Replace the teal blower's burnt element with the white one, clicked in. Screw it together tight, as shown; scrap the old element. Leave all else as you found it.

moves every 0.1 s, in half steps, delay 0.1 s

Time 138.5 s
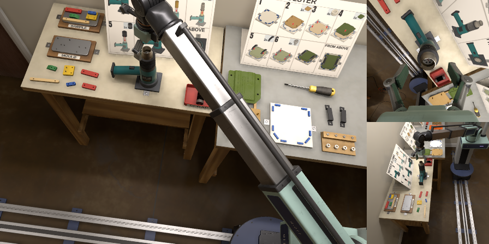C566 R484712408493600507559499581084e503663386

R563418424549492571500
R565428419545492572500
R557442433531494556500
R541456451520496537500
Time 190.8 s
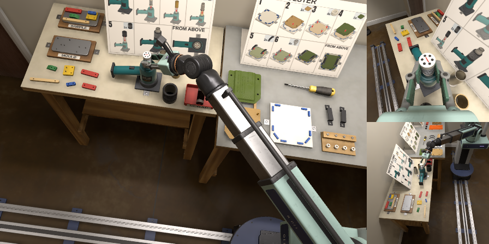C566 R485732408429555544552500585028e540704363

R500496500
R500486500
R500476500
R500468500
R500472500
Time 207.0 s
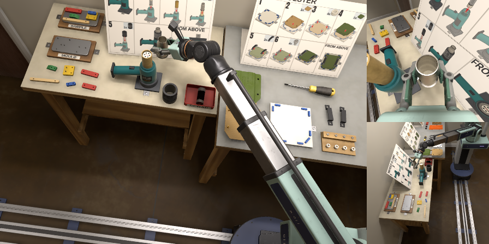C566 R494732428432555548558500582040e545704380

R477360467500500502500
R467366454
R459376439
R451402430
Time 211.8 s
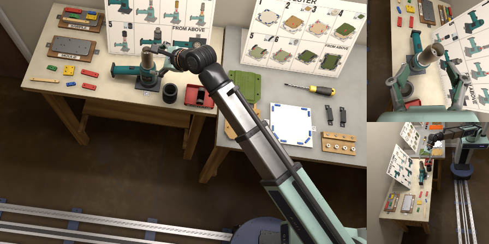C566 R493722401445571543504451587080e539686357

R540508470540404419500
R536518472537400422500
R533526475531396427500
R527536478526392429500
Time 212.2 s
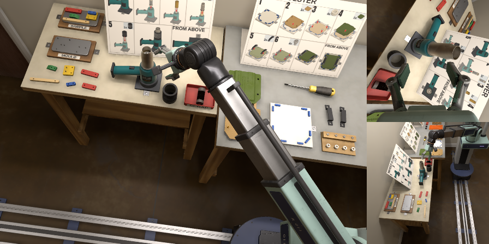C566 R499722397457583536447444564080e538682357

R522542483520388432500
R516546485515386435500
R512548488509382440500
R508548489506380445500
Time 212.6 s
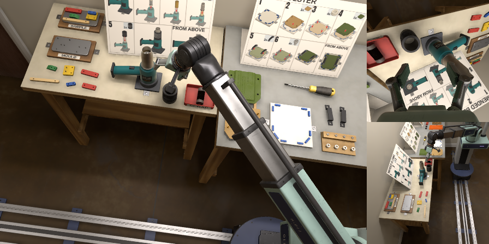C566 R503730393474593525404472504080e532683361

R507548491500378449500
R507550491495376454500
R505552493490376459500
R505554495484378464500
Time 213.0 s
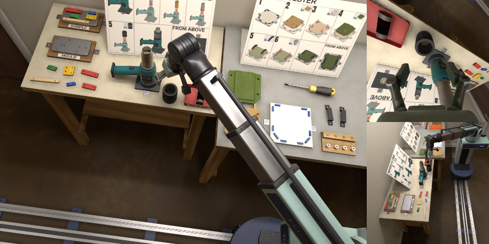C566 R504736392487598514414496449080e527686365

R503556495484396472500
R501552496487424482500
R502540498491456491500
R502526498495478497500
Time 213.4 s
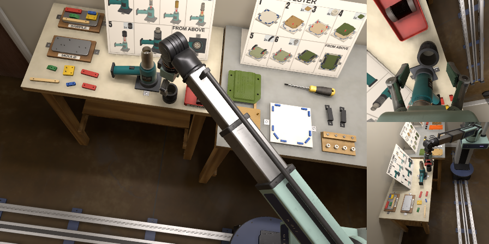C566 R504745391499600502457501410080e520693371

hold
hold
R500500500
hold
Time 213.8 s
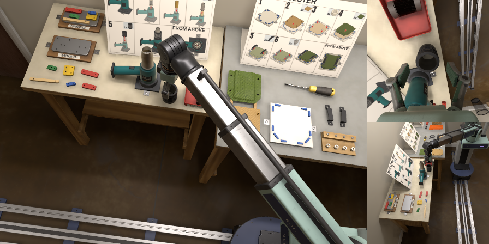C566 R505748391501600500466500406080e520696372

R500502500
R500512502
R500528502
R500546502
R500558500
R500558500
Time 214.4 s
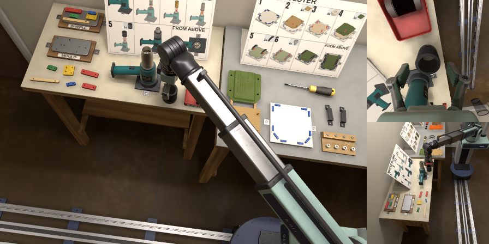C566 R505752391501600500466500406080e520698372

R500548500
R500530500
R500516500
hold
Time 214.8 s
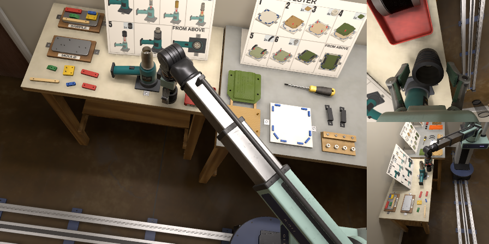C566 R505760391501600500466500406080e520706372

hold
hold
R500500500500500500460
R500500500500500500460
R500500500500500500460
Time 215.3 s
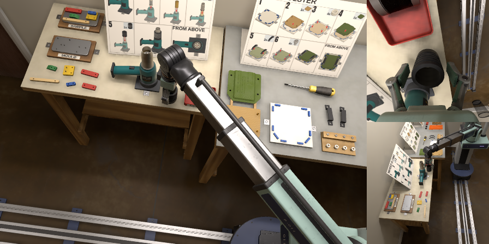C566 R505760391501600500466500406080e520706372

hold
R500500500500500500460
R500502500500500500490
R500498500500500500490
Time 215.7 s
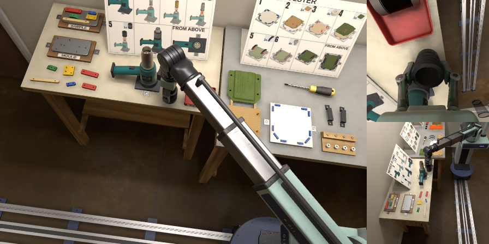C566 R505760391501600500466500406057e520706372

R500484500500500500490
R500464500
R500430500500490500500
R498400500500478500500
R496386501500454500500
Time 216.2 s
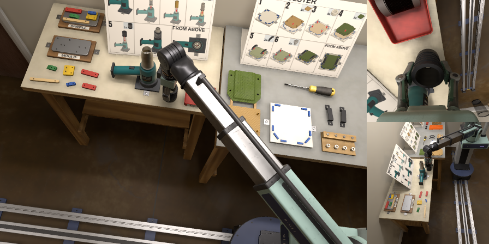C566 R505756391501600500467500406057e520702372

R496384501500432500500
R494392501500416500500
R494400501500408500500
R492404503500404500500
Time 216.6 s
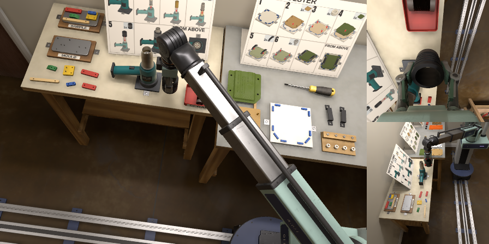C566 R504738391500600500497500400057e519686372

R490406503502404500500
R489406506502404500500
R489406506502404500500
R485408510500402498500
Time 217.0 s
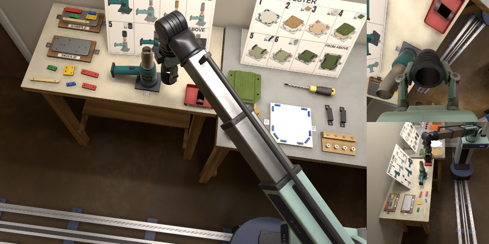C566 R503723392500600501548501412057e518673373

R484408513500402498500
R480408515500402500500
R476410518500402500500
R469414523500402500500
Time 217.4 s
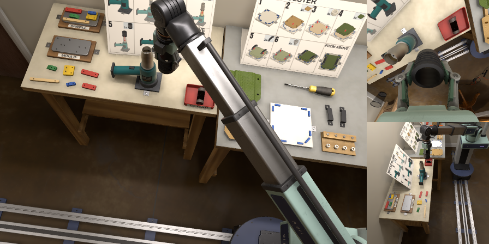C566 R500708394500600501586500449057e515660375

R462420530500402500500
R453436539500404500500
R445454549500404500500
R436492556502412500500
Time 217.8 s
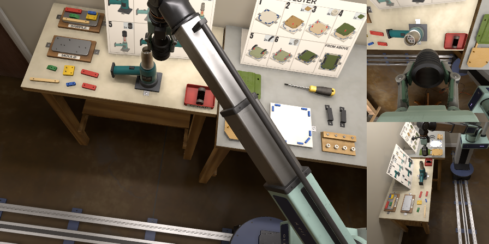C566 R495695398500600501600500500057e510648380

R434528558502424500500
R448550546502448500500
R466552531500470500500
R484536515
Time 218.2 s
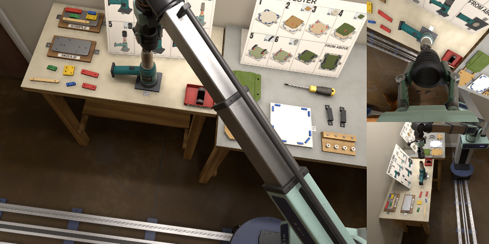C566 R484698407500600501590500544057e499650389

hold
R498506502500498502500
hold
hold
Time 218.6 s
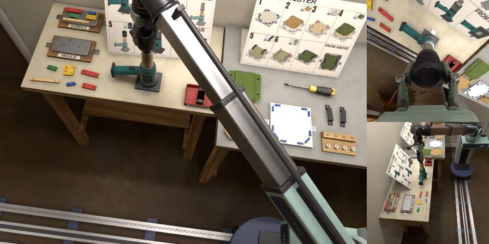C566 R483701409499600501588500548057e499652390

hold
R502512498500500498500
R502524498
R502534498
